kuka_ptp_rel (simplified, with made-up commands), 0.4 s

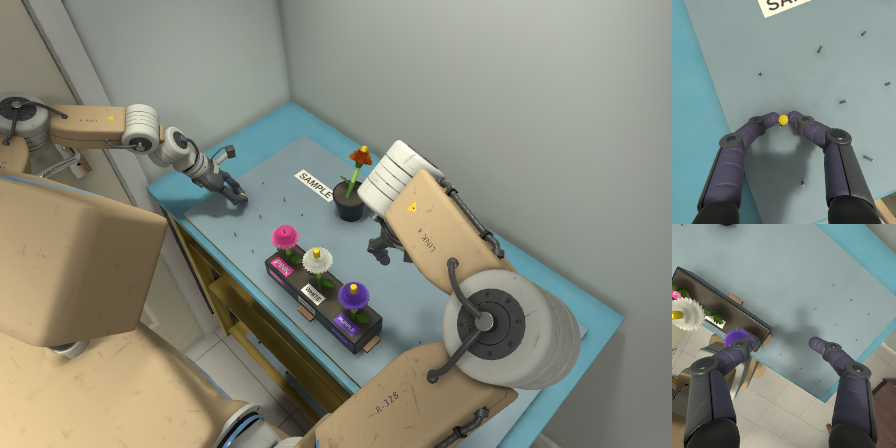R joints 141 31 -119 105 -69 29 -125, 428 -233 235, 21 8 -97, 31 -95 -1, 60, tips 0 -39 146, 0 38 146. L joints 103 41 -121 90 -37 0 -163, 541 255 31, 41 -29 -86, -57 -82 0, 7, tips 0 12 146, 0 -12 146. Torso joints 446. Base. Camera -19 -393 917, 52 35 -78, 52 -86 -4

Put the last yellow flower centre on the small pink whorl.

R: PTP_REL {A1 1.98, A2 5.51, A3 -4.19, A4 -1.40, A5 2.84, A6 -3.19, A7 -7.48}
R: GRIP(60.4)
L: PTP_REL {A1 6.06, A2 -1.02, A3 2.49, A4 6.16, A5 -6.33, A6 0.19, A7 5.54}
L: GRIP(0.0)
L: SET_thumb({thumb_x 0.0, thumb_y -1.1, thumb_z -0.3})
